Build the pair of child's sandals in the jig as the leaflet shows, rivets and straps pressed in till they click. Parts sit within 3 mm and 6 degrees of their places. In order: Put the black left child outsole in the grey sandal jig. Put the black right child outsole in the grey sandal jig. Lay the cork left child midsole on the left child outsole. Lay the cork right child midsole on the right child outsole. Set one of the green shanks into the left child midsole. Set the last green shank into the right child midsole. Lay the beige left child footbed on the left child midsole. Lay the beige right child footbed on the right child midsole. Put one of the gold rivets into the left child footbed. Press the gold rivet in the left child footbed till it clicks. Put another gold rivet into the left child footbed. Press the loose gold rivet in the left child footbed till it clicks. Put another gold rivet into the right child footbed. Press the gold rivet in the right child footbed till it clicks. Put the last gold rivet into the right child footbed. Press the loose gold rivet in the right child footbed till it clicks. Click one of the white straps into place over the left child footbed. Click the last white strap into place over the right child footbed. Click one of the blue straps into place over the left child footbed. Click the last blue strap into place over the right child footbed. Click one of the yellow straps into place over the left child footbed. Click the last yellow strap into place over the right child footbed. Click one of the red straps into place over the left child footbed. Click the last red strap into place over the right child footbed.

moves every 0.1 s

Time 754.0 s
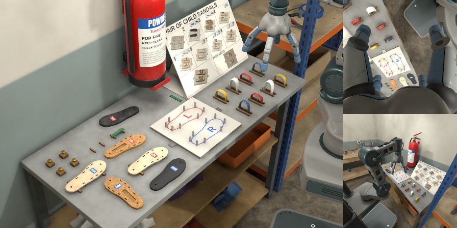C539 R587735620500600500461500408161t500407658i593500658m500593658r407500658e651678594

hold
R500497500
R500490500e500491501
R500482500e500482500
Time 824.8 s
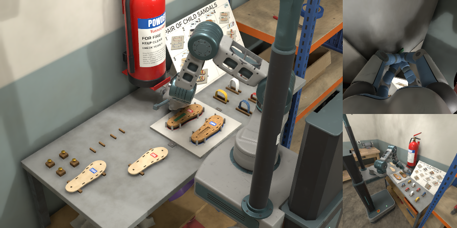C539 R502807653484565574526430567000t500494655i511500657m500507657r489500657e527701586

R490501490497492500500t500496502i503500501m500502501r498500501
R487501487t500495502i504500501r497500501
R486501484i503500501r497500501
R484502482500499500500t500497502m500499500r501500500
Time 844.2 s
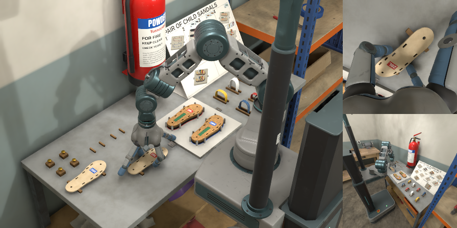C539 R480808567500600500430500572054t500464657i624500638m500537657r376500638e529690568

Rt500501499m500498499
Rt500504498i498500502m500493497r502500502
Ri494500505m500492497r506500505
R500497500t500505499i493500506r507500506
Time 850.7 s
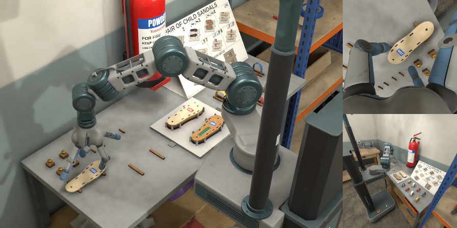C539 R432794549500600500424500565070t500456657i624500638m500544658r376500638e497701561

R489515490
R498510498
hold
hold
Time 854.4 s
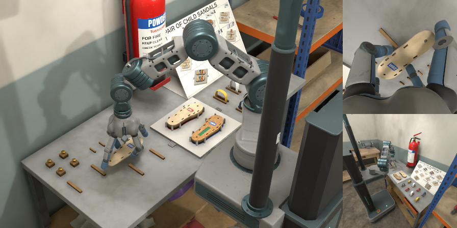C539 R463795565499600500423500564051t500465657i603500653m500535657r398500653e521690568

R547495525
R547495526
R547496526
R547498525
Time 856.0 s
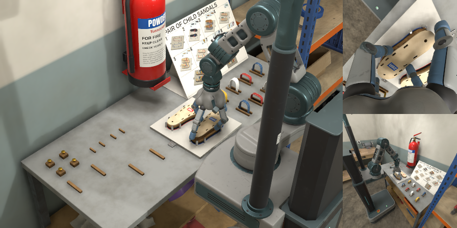C539 R535799603500600500423500564051t500465657i603500653m500535657r398500653e569675578

hold
hold
hold
R500503499
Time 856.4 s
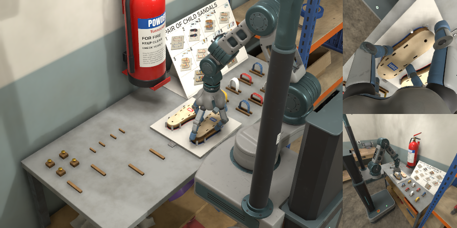C539 R536799603500600500423500564051t500465657i603500653m500535657r398500653e569676578

R500507498500501501500
R500508498
R500506499t500504499m500494498
Rt500501500m500498500
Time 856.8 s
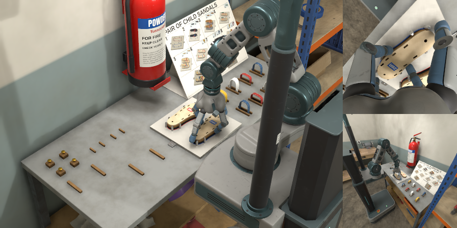C539 R536802603500600500424500565051t500465657i603500653m500535657r398500653e568677579

R500501500t500499500m500501500
Rt500497500m500503500
Rt500495500m500505500
Rt500493500i510500494m500506500r489500494
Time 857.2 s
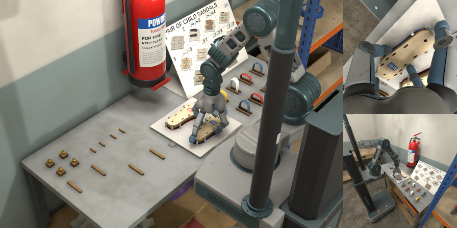C539 R536802603499600500424500565057t500462657i603500653m500538658r398500653e568677579

Rt500495500i514500491r484500490
Ri514500490r483500489
Ri513500490r488500491
Rr492500493
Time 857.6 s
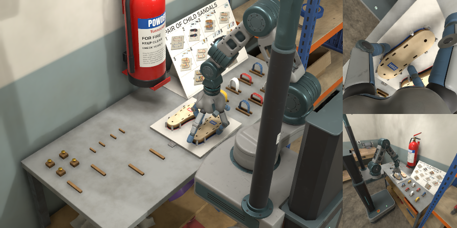C539 R536802603499600500424500565066t500457657i620500642m500542658r380500642e568677579

Ri506500495r495500496
hold
hold
R499491500t500512500i501500499m500488500r499500499
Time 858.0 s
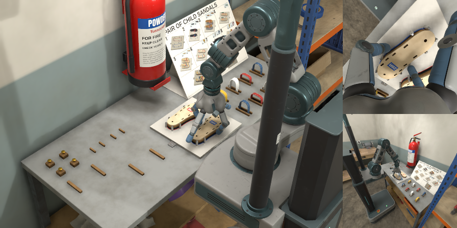C539 R536802603500600500424500565066t500458657i623500639m500542658r376500638e568677579

R497482499
R488482497t500512500m500487500
R476487494m500494500
R462490492t500509497i499500501m500486495r501500501
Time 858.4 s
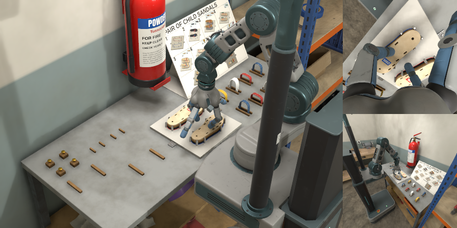C539 R528795601499600500424500565039t500471658i624500638m500529658r376500638e568674576

R453491489t500505500i500500499m500495500r500500499
R449492488500501500500t500506498i499500500m500491497r501500500
R447492488t500516492i497500503m500476487r504500503
R447492488t500505498i500500501m500493497r500500501e470510501
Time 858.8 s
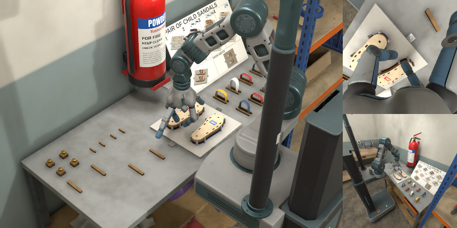C539 R509792597500600500424500565018t500481654i623500639m500517654r377500639e557676577

R448494488t500512494i498500502m500482490r501500501e469511501
R448495488t500495504i501500499m500506505r499500499e468512501
R447496488500501500500t500491505i502500498m500514508r498500499
R448497487
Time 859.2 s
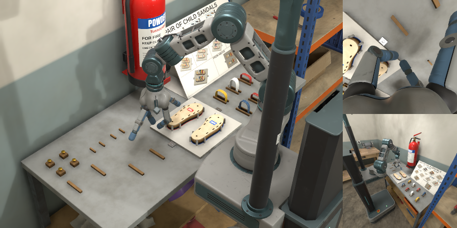C539 R484789591500600500425500566017t500480656i623500639m500516655r377500639e542681578

R448497488
R447498488500500501500
R447500488500501501500
R447501488m500501500
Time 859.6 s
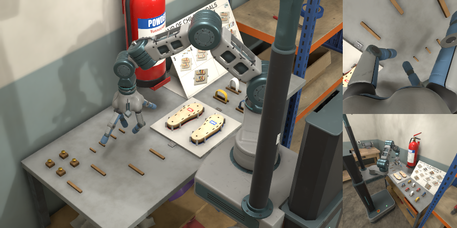C539 R461789586500600500426500567027t500477657i624500638m500523658r376500638e525687578

R448501488
R448501488
R448502488e458525495
R448504487500501501500
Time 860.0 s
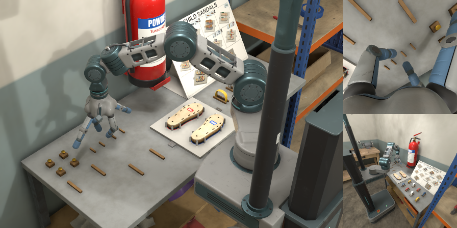C539 R441789582501600500426501567028t500477657i624500638m500523658r376500638e507696577

R448505488
R447506488
R447506488
R450506488501501501500
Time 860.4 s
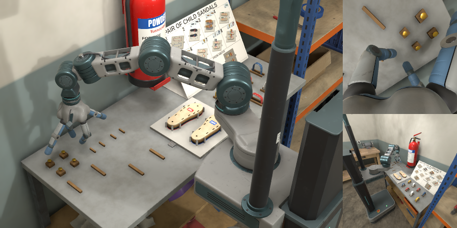C539 R415792576500600499427501568028t500477657i624500638m500523658r376500638e487707573

R455507489
R470511493
R487514497
R497510501500500501500
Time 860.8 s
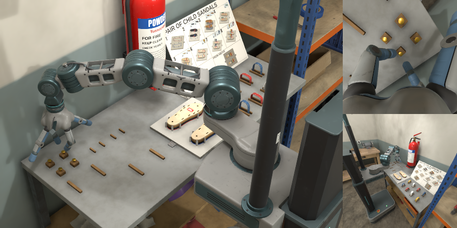C539 R405797573500600500427500568028t500477657i624500638m500523658r376500638e475716568

R499503501
hold
hold
hold
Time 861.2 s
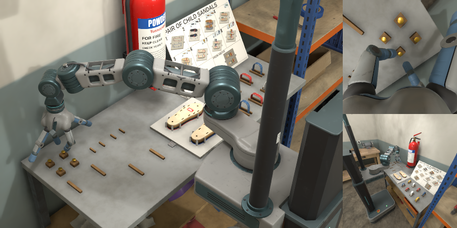C539 R405797574500600500427500568028t500477657i624500638m500523658r376500638e475716569

hold
R500510501t500501500m500497499
R500519502i497500503r502500502e497513501
R499520501500500499500i500500501m500498500r501500500e498516500
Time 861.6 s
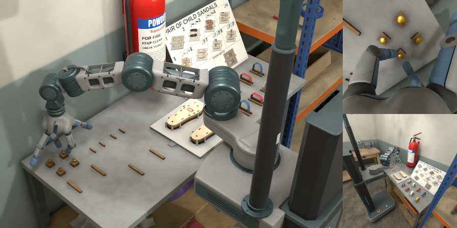C539 R405802574500600500427500568025t500477657i623500639m500521657r377500639e475718569

R499515500t500501499i497500503m500498499r502500501e496510499
R500508500t500501500i501500499m500499500r499500499e499502499
Ri499500501m500498499r502500501e500500500
Rt500501500i499500501r504500503
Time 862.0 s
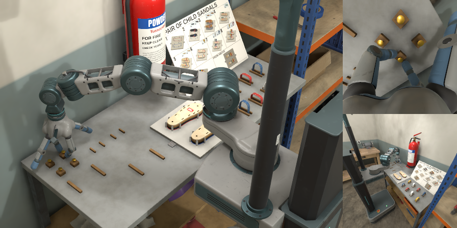C539 R404805574500600500427500568023t500478657i622500640m500520656r378500639e474721568

Rt500503501i502500498m500497501r499500499
Rt500504500i502500498
Rt500504500m500497501
Rt500505500m500496500
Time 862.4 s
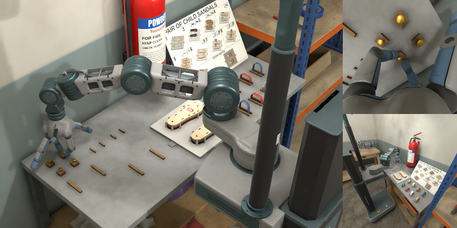C539 R404805574500600500427500568017t500482657i624500638m500517657r377500639e474721569

Rt500505500m500495500
Rt500505500m500495500
Rt500501499m500499499
Rt500501499i497500503m500497498r502500502
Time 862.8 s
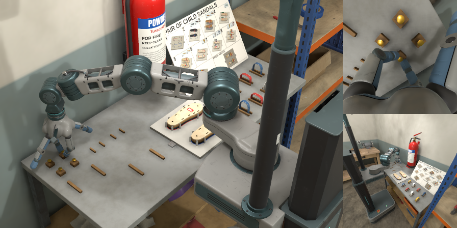C539 R404805574500600500427500568011t500485658i624500638m500515658r376500638e474721569

Ri495500504m500496497r504500504
R500496500t500503499i495500505m500495498r505500504
R500491500r505500504
R500488500i496500503
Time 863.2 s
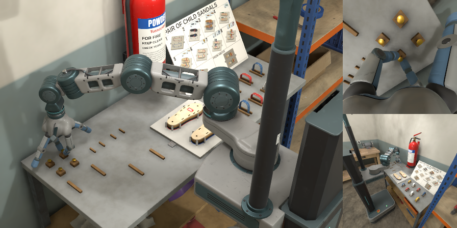C539 R404803574500600500427500568010t500485657i619500642m500515657r381500642e474720569

R501488500i499500501r503500502
R501486501
R505484502i499500501
R517485506i501500499
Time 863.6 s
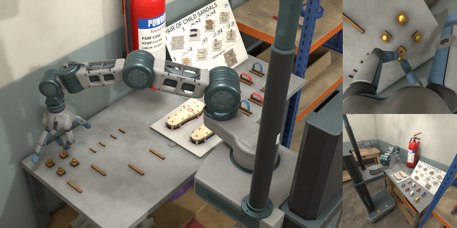C539 R406797574500600500427500568010t500486657i618500644m500515658r384500645e475716569

R531488512e529482514
R542488517
R548488519i499500501
R550490518
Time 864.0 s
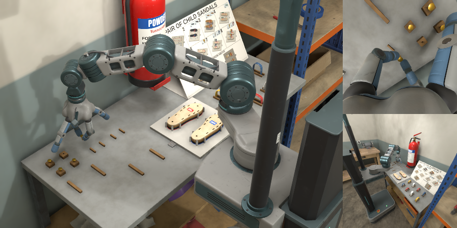C539 R424792582500600500427500568010t500486657i618500643m500515658r384500645e491706575

R551491519
R551492519i501500499
R551493519
R550495519
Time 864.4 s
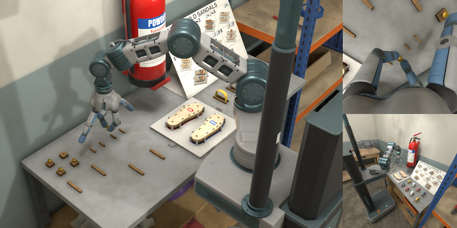C539 R446789589500600500427500568010t500486657i618500643m500515658r384500645e510695580

R550497520e541484508
R551498520e542486506
R551499520
R551501519
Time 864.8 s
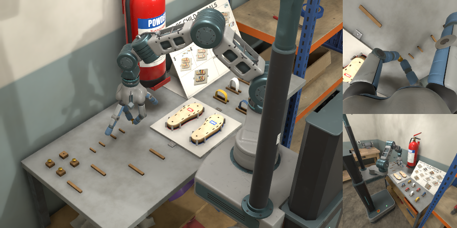C539 R468788598500600500427500568010t500486657i619500643m500515658r384500645e528688582

R550503519
R550504520
R550505520500501500500
R549506518
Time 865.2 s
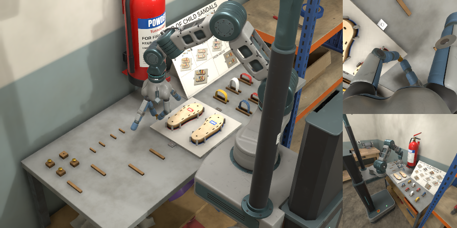C539 R490790606500600500427500569010t500486657i619500643m500515658r384500645e543683584

R545507516
R531510512
R516511507e508505501
R506508503e503505500
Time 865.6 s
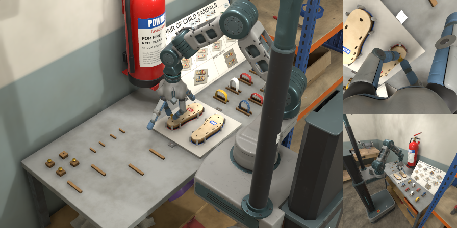C539 R502794610500600500427500569010t500486657i619500643m500515658r384500645e551682585

hold
hold
hold
R500502500
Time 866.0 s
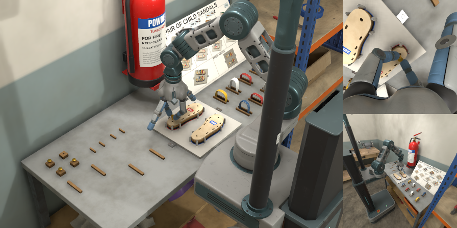C539 R502795610500600500427500569010t500486657i619500643m500515658r384500645e551682585

R499506500
R499507500
R500506500
R501506500
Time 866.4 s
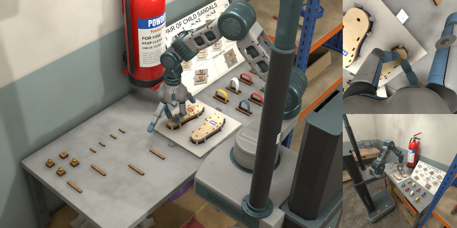C539 R502797610500600500427500569010t500486657i619500643m500515658r384500645e549684585

R500506500
R499504500
hold
hold
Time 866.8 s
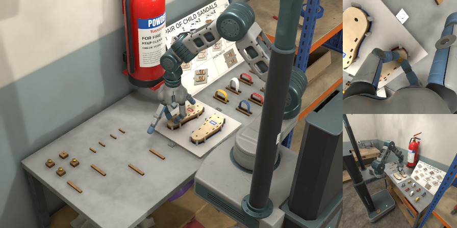C539 R502799610500600500427500569010t500486657i619500643m500515658r384500645e548684586

Rt500502499m500496498
Rt500501500m500499500
Rt500499500m500501500
Rt500497500m500503500
hold
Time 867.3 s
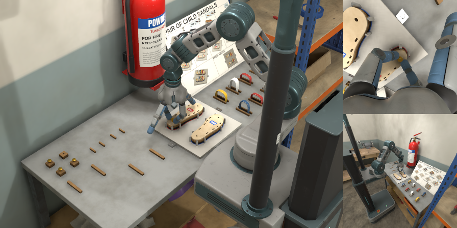C539 R502799610500600500427500569013t500484658i619500643m500516658r384500645e548684586

Rt500498500
R501499500t500495500i502500498m500505500r496500497
R501495500t500493500i504500497m500507500r494500496
R503491498500501500500i504500496r494500495
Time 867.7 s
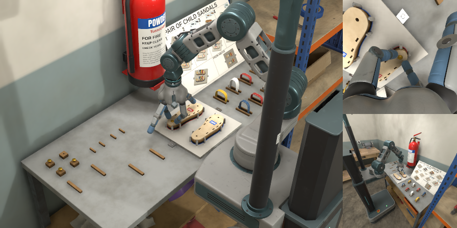C539 R502798610500600500427500569020t500480658i619500642m500519658r383500643e549684585

R506493494r495500496
R510498491i502500498
R509501491
R507504493i501500499r499500499
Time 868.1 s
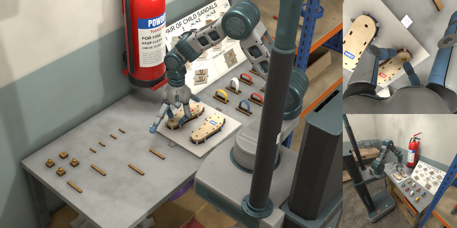C539 R505796607500600500428500569030t500476658i623500639m500524658r377500639e552682583

R504508496
R502511499
R500511501
R501514500m500502501
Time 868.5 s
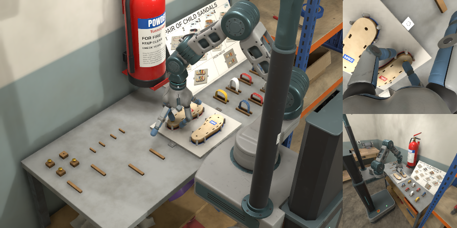C539 R506799606499600501428499569027t500476658i624500639m500521656r376500638e551682583

R501518499m500504502
R502520498m500507504
R504519497m500510507
R506515495m500513509
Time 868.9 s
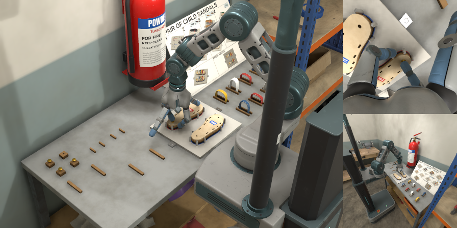C539 R504801608497600503428496570020t500476658i624500639m500515650r376500638e550683584

R507504494m500516511
R507493494m500518512
R504485497m500516510
R501480500m500513506
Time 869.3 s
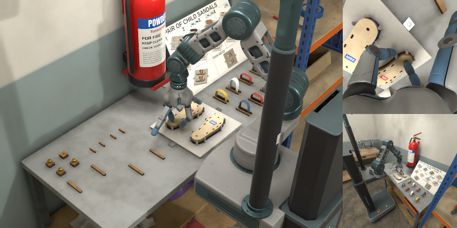C539 R506797606499600501428499569035t500476658i624500639m500530661r376500638e553681582

R500485500m500498499
R500494499m500492496
R499499500m500491495
hold
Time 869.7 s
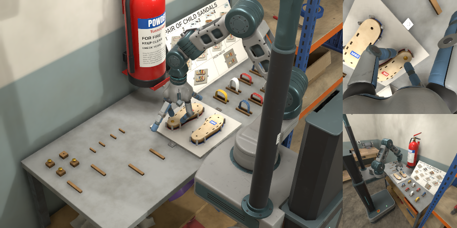C539 R506793606500600500428500569032t500476658i624500639m500527659r376500638e554679582

R500499500t500501500m500496498
R499491500
R497483499m500499500
R488483494
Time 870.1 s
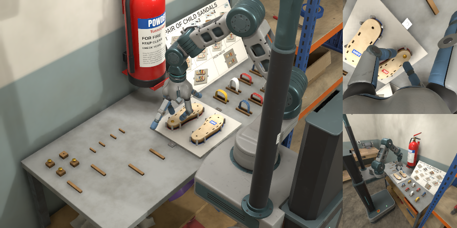C539 R506789606500600500428500569028t500477658i624500639m500524657r376500638e555678581

R477488489e491502496
R464492483e481507496
R456494479
R451495477500499500500
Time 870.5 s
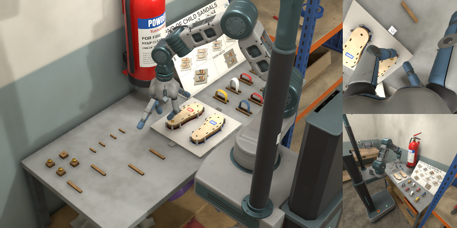C539 R492785599500600500428500569028t500477658i624500639m500524658r376500638e548679580

R450497477
R450499476
R451500476
R451502476
